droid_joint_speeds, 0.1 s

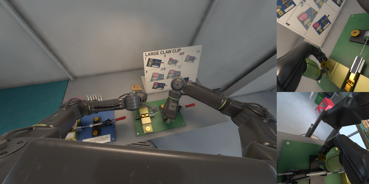R joints 52 41 -72 106 97 -101 -106, 295 -164 53, -2 0 -100, -98 19 2, 17, tips 15 29 124, 24 58 126, 6 64 126, -10 43 56, -22 42 51. L joints 41 25 -75 121 13 -88 63, 376 3 53, 1 1 -100, -95 31 -1, 19, tips 15 -30 124, 24 -62 125, 6 -64 125, -10 -43 56, -22 -41 51. Torso joints 455. Base. Head 5 56. Camera 94 5 612, 55 5 -83, 9 -100 0

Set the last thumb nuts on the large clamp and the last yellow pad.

[-0.02, 0.00, -0.01, -0.02, -0.03, 0.02, -0.04, 0.98, 0.000, 0.000, 0.000, 0.000, 0.000, 0.000, 0.000, 0.000, 0.000, 0.000, 0.000, 0.000, 0.000, 0.000, 0.000, -0.03, 0.01, -0.02, -0.02, -0.04, 0.04, 0.01, 0.96, 0.000, 0.000, 0.000, 0.000, 0.000, 0.000, 0.000, 0.000, 0.000, 0.000, 0.000, 0.000, 0.000, 0.000, 0.000, 0.000, 0.000, 0.000, 0.00, 0.00, 0.00]
